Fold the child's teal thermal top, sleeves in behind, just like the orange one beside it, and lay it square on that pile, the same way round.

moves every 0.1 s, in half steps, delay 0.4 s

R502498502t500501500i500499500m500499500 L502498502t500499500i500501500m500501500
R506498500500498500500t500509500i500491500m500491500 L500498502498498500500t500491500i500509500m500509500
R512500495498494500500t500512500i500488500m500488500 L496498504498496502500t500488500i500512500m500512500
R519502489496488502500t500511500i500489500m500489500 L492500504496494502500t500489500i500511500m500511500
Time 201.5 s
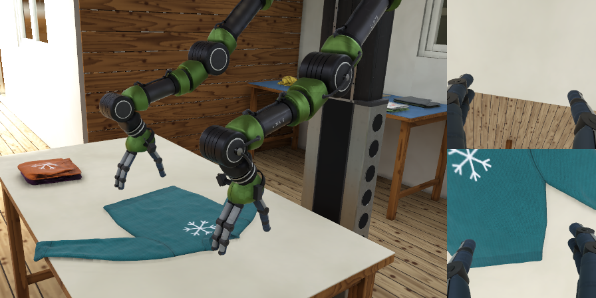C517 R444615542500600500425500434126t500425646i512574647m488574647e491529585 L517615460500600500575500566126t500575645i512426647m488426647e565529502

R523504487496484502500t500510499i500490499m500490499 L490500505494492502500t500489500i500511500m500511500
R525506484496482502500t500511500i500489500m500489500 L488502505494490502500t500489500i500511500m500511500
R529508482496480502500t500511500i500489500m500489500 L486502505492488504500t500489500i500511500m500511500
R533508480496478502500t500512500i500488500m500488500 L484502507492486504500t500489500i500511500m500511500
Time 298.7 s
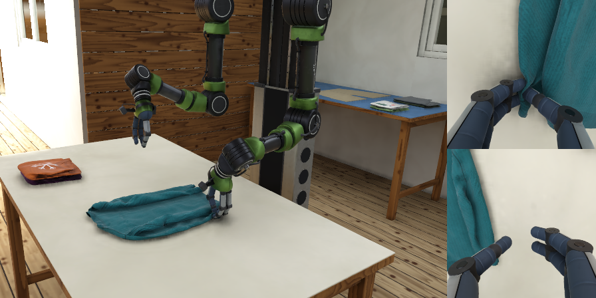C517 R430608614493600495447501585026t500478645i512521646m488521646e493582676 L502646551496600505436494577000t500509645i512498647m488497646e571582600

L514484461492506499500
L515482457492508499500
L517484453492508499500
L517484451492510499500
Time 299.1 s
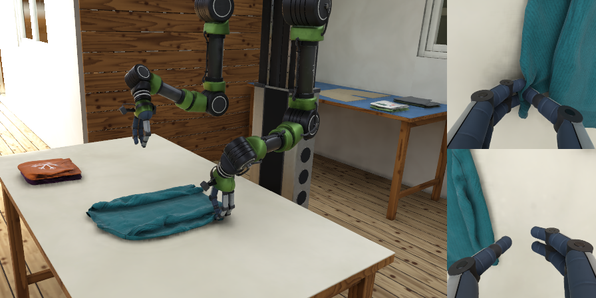C517 R430608614493600495447501585026t500478645i512521646m488521646e493582676 L504645547497600502438496578000t500509645i512498647m488497646e570582599

L517484445492512499500
L516484441490514499500
L514484437490514501500
L512484437490514501500
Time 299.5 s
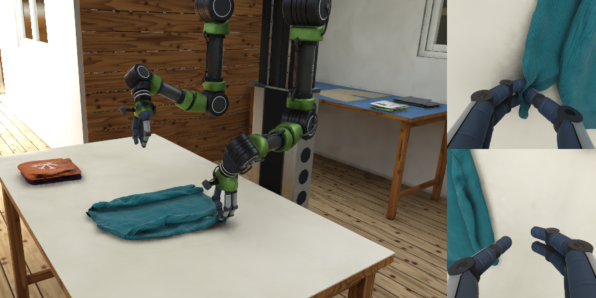C517 R430608614493600495447501585026t500478645i512521646m488521646e493582676 L506642540497600498442500581000t500509645i512498647m488497646e568582596

L508484437492512500500
L506484439492512500500
L502484440492510500500
L501484444492510500500
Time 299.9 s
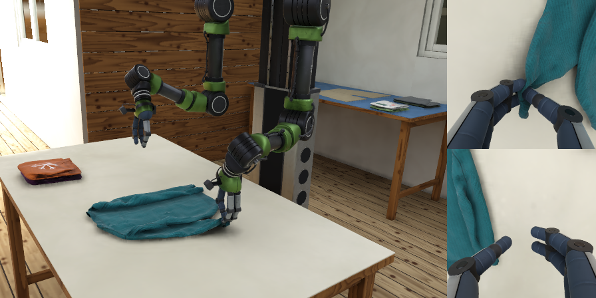C517 R430608614493600495447501585026t500478645i512521646m488521646e493582676 L508640530497600493448504585000t500509645i512498647m488497646e565582592

L499484446492510500500
L499486450492508500500
L497486456494508500500
L493486458494508500500
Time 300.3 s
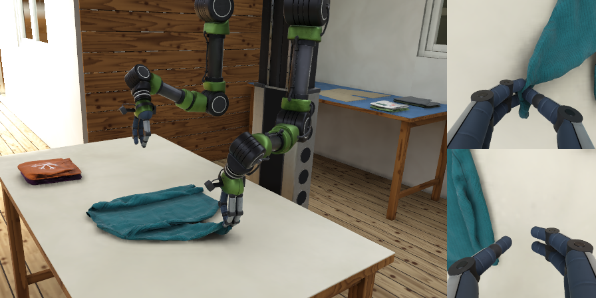C517 R430608614493600495447501585026t500478645i512521646m488521646e493582676 L509637519496599489454508588000t500509645i512498647m488497646e561581585

L494488462494506500500
L494488466494506502500
L494490472
L495490478496504502500
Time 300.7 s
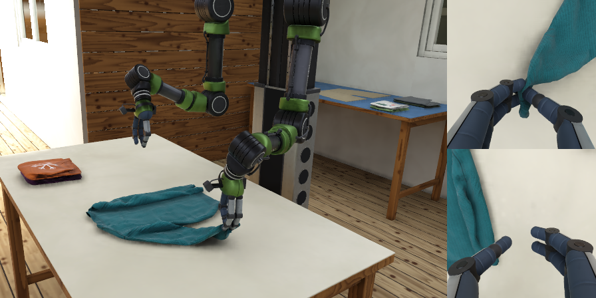C517 R430608614493600495447501585026t500478645i512521646m488521646e493582676 L509635510495599485458511590000t500509645i512498647m488497646e559581579

L497494486
hold
hold
hold
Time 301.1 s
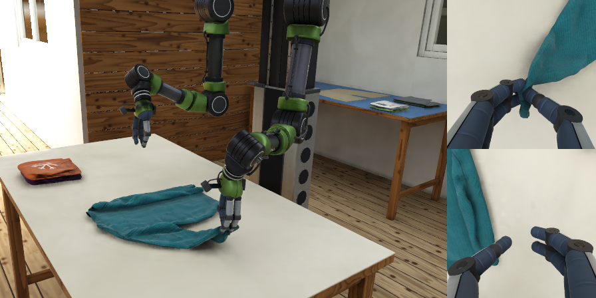C517 R430608614493600495447501585026t500478645i512521646m488521646e493582676 L507633503493598482462514591000t500509645i512498647m488497646e556579574

hold
L500492504500498500500
L498484506500496502500
L499478508500494504500
L497474510500492506500
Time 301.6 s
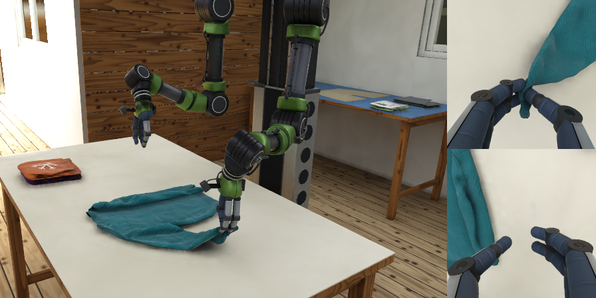C517 R430608614493600495447501585026t500478645i512521646m488521646e493582676 L507632502493598482462514592000t500509645i512498647m488497646e556579573

L497472512500490506500
L495470516500490506500
L495468518498490506500
L493466520499488508500
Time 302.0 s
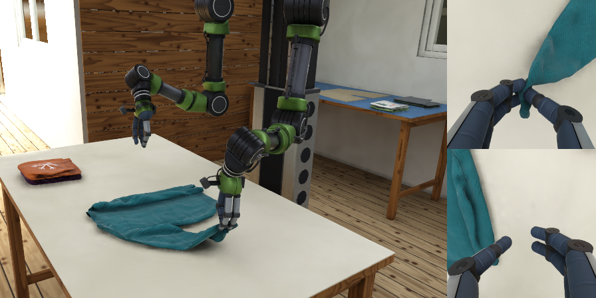C517 R430608614493600495447501585026t500478645i512521646m488521646e493582676 L507630502492598482460514591000t500509645i512498647m488497646e556579574

L491464523499488508500
L490464525501486510500
L490462529501486510500
L488464531501484510500
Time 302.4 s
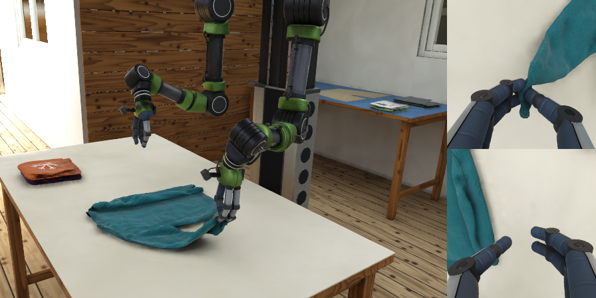C517 R430608614493600495447501585026t500478645i512521646m488521646e493582676 L505624505489597480453512588000t500509645i512498647m488497646e558580577

L486464537501484510500
L484466539499484510500
L483466543500484508500
L481466549502486508500
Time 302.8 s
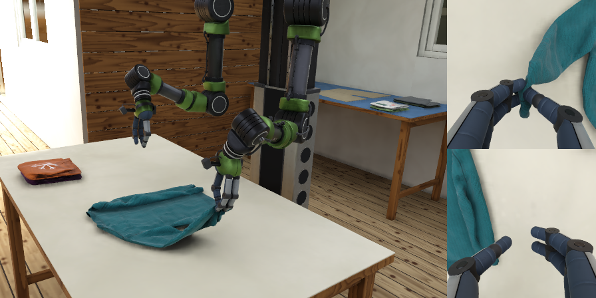C517 R430608614493600495447501585026t500478645i512521646m488521646e493582676 L503618509486597480446510583000t500509645i512498647m488497646e560581581

L477466556504488506500
L474466564506488506500
L472468570506488506500
L471468576506486506500
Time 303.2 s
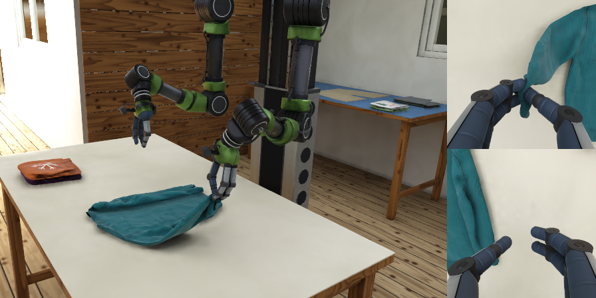C517 R430608614493600495447501585026t500478645i512521646m488521646e493582676 L501613515483596478439507579000t500509645i512498647m488497646e562582585

L469472578506486506500
L467478578506486506500
L469486576504488506500
L469494574504488502500
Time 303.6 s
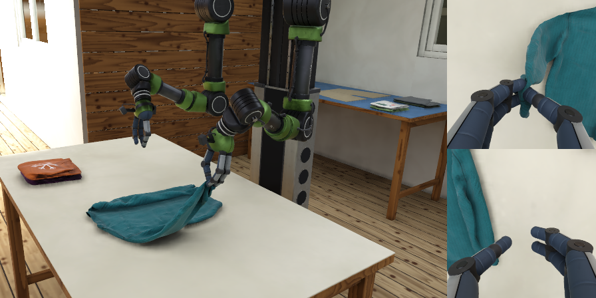C517 R430608614493600495447501585026t500478645i512521646m488521646e493582676 L496607527482596480432502573000t500509645i512498647m488497646e565582592

L469504574502490498500
L466514572502490494500
L466524572501492492500
L466530570501492492500
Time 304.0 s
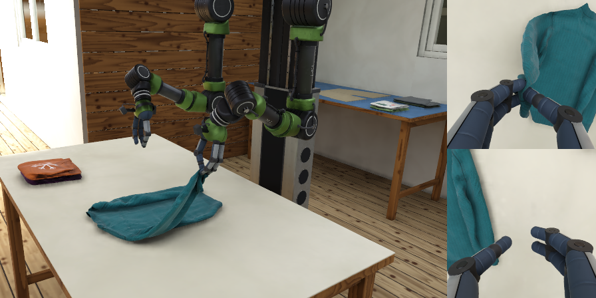C517 R430608614493600495447501585026t500478645i512521646m488521646e493582676 L490604540481596481427499568000t500509645i512498647m488497646e569582597

L468534568501492492500
L470538566501492492500
L474540562501492492500
L478540558500492492500
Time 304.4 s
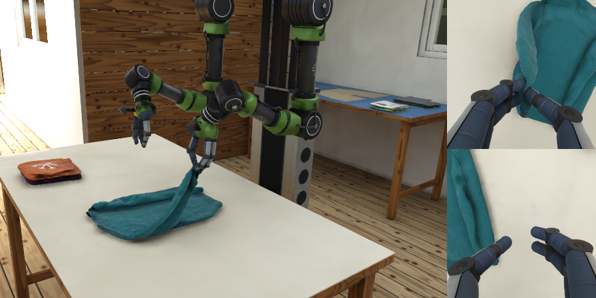C517 R430608614493600495447501585026t500478645i512521646m488521646e493582676 L484608552487597481423502564000t500509645i512498647m488497646e572582598

L481540553500492492500
L483540551498492492500
L485542549498492492500
L485542549496494492500
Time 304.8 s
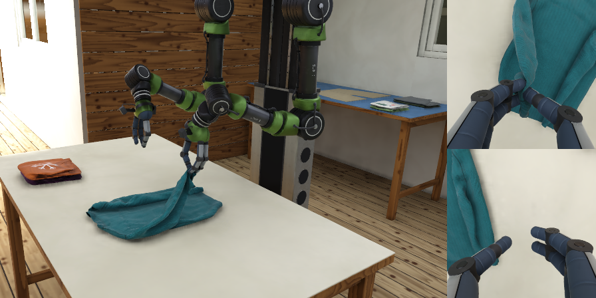C517 R430608614493600495447501585026t500478645i512521646m488521646e493582676 L480615563493598481420506560000t500509645i512498647m488497646e574582597

L487544545496494492500
L489544543495494490500
L492542537498494492500
L496540530498494492500
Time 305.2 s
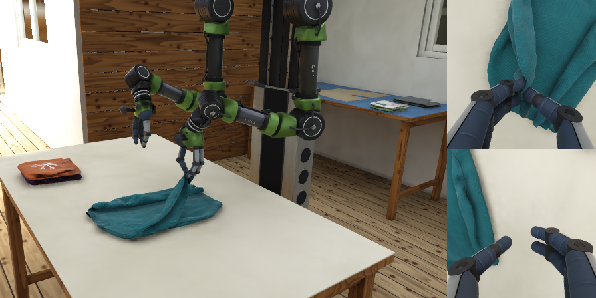C517 R430608614493600495447501585026t500478645i512521646m488521646e493582676 L477622571499598479418511556000t500509645i512498647m488497646e574582596

L499536524498496492500
L503534518496496492500
L505530512496496494500
L507528510496498494500
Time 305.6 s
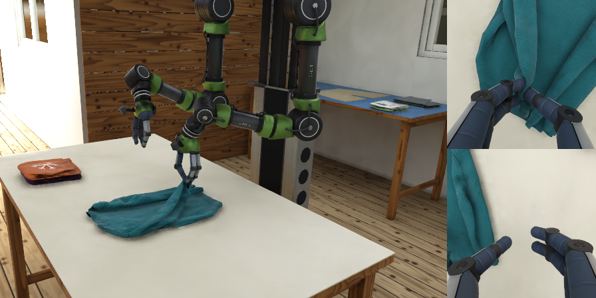C517 R430608614493600495447501585026t500478645i512521646m488521646e493582676 L475628577504597477417516553000t500509645i512498647m488497646e572582595

L508524507
L506522506498500496500
L506520504498500496500
L506518504498500496500
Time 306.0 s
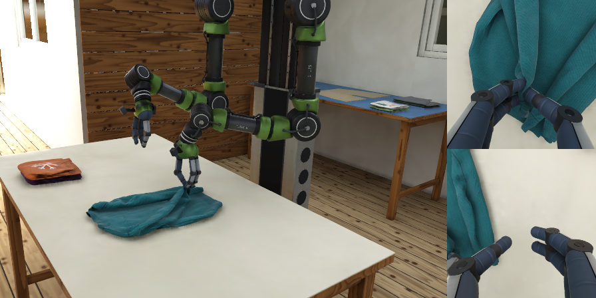C517 R430608614493600495447501585026t500478645i512521646m488521646e493582676 L476635580510596474416522550000t500509645i512498647m488497646e571582594

L506516504498500496500
L506514504
L506512504498498498500
L506510502498498498500
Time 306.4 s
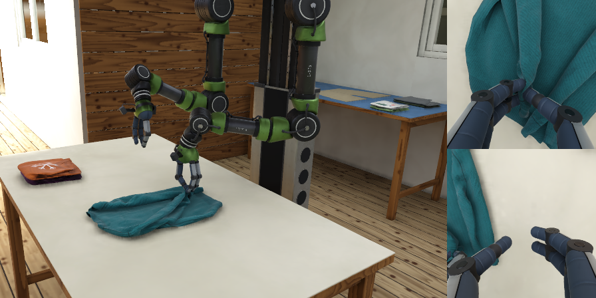C517 R430608614493600495447501585026t500478645i512521646m488521646e493582676 L477639580512596473417525550000t500509645i512498647m488497646e570582594

L504506502498500498500
hold
hold
L502500500
